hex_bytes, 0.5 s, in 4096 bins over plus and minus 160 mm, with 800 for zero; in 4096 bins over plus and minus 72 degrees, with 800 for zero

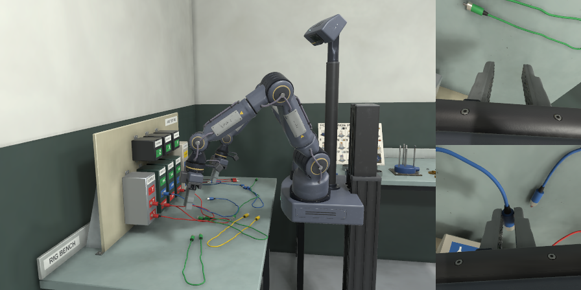R -34 488 1823, -32 94 -16, 45 0 -89, 13. L -113 411 1217, -21 98 -5, 23 0 -97, 34. Base. Camera 574, 0 16 99, 100 2 0

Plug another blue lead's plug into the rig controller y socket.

52D69E96D9457F6B5AFF47FE809804800800800B08800800800
